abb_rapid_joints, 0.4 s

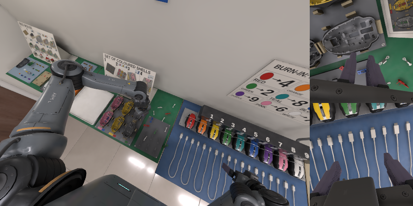R joints -16 -8 28 139 38 -106 -64, 296 -403 147, 34 0 -94, 0 -100 0, 94. L joints 80 40 -110 107 -67 -15 35, 403 198 66, -1 0 -100, 86 -51 -1, 24. Torso joints 504. Base. Head 25 66. Camera 214 25 794, 37 17 -91, 42 -91 0
T_ROB_R: MoveAbsJ [-16.1,-8.2,27.6,138.5,38.2,-106.3,-64.3], vmax, fine, tool0;
T_ROB_R: g_MoveTo 94.0;
T_ROB_L: MoveAbsJ [80.1,39.8,-110.3,106.8,-66.7,-14.6,34.8], vmax, fine, tool0;
T_ROB_L: g_MoveTo 23.9;
Set_torso [504.0];
Set_base [0.0,0.0,0.0];
Set_head [25.0,65.9];

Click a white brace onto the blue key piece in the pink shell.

T_ROB_R: MoveAbsJ [-16.1,-8.2,27.6,138.6,38.3,-106.4,-64.3], vmax, fine, tool0;
T_ROB_L: MoveAbsJ [81.4,28.2,-112.2,97.0,-65.0,-10.8,9.7], vmax, fine, tool0;
Set_base [-0.1,0.1,0.0];
Set_head [24.8,65.9];
